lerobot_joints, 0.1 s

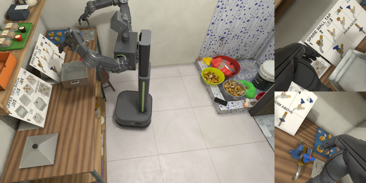R joints -12 122 29 113 98 -61 46, 490 -314 301, 1 0 -100, 100 -8 1, 73, tips 13 -3 105, 20 83 105, 5 84 105, -9 34 55, -18 33 50. L joints 151 39 -122 108 104 -70 61, 487 141 357, 0 0 -100, -100 0 0, 81, tips 13 10 103, 18 -89 104, 3 -90 105, -11 -90 102, -24 -88 86. Torso joints 657. Base. Camera -145 1172 1266, 5 -60 -80, -100 -9 0
{"right_j1.pos": -12.3, "right_j2.pos": 122.4, "right_j3.pos": 28.5, "right_j4.pos": 112.6, "right_j5.pos": 98.5, "right_j6.pos": -60.8, "right_j7.pos": 45.6, "right_grip.pos": 91, "right_thumb_x.pos": 12.8, "right_thumb_y.pos": -2.5, "right_thumb_z.pos": 104.7, "right_index_x.pos": 19.8, "right_index_y.pos": 83.0, "right_index_z.pos": 105.4, "right_middle_x.pos": 5.2, "right_middle_y.pos": 83.8, "right_middle_z.pos": 105.2, "right_ring_x.pos": -8.6, "right_ring_y.pos": 33.9, "right_ring_z.pos": 55.5, "right_little_x.pos": -17.7, "right_little_y.pos": 32.5, "right_little_z.pos": 50.1, "left_j1.pos": 151.4, "left_j2.pos": 38.7, "left_j3.pos": -121.7, "left_j4.pos": 107.6, "left_j5.pos": 104.2, "left_j6.pos": -69.8, "left_j7.pos": 61.1, "left_grip.pos": 100, "left_thumb_x.pos": 12.6, "left_thumb_y.pos": 10.3, "left_thumb_z.pos": 103.3, "left_index_x.pos": 17.7, "left_index_y.pos": -89.0, "left_index_z.pos": 104.3, "left_middle_x.pos": 3.3, "left_middle_y.pos": -89.5, "left_middle_z.pos": 105.3, "left_ring_x.pos": -10.5, "left_ring_y.pos": -90.1, "left_ring_z.pos": 102.1, "left_little_x.pos": -23.7, "left_little_y.pos": -87.9, "left_little_z.pos": 85.7, "t1.pos": 657.3, "forward.pos": 0.0, "left.pos": 0.0, "turn_left.pos": 0.0}

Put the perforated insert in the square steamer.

{"right_j1.pos": -3.9, "right_j2.pos": 111.3, "right_j3.pos": 17.9, "right_j4.pos": 116.7, "right_j5.pos": 89.5, "right_j6.pos": -63.3, "right_j7.pos": 44.3, "right_grip.pos": 93, "right_thumb_x.pos": 12.6, "right_thumb_y.pos": -4.9, "right_thumb_z.pos": 104.2, "right_index_x.pos": 19.9, "right_index_y.pos": 82.9, "right_index_z.pos": 105.3, "right_middle_x.pos": 5.2, "right_middle_y.pos": 83.4, "right_middle_z.pos": 105.3, "right_ring_x.pos": -8.7, "right_ring_y.pos": 33.6, "right_ring_z.pos": 56.1, "right_little_x.pos": -18.1, "right_little_y.pos": 32.3, "right_little_z.pos": 50.6, "left_j1.pos": 151.5, "left_j2.pos": 38.6, "left_j3.pos": -121.7, "left_j4.pos": 107.4, "left_j5.pos": 104.3, "left_j6.pos": -70.0, "left_j7.pos": 61.0, "left_grip.pos": 100, "left_thumb_x.pos": 12.6, "left_thumb_y.pos": 10.3, "left_thumb_z.pos": 103.3, "left_index_x.pos": 17.7, "left_index_y.pos": -89.0, "left_index_z.pos": 104.3, "left_middle_x.pos": 3.3, "left_middle_y.pos": -89.5, "left_middle_z.pos": 105.3, "left_ring_x.pos": -10.5, "left_ring_y.pos": -90.1, "left_ring_z.pos": 102.1, "left_little_x.pos": -23.7, "left_little_y.pos": -87.9, "left_little_z.pos": 85.7, "t1.pos": 655.9, "forward.pos": 0.0, "left.pos": 0.0, "turn_left.pos": 0.0}
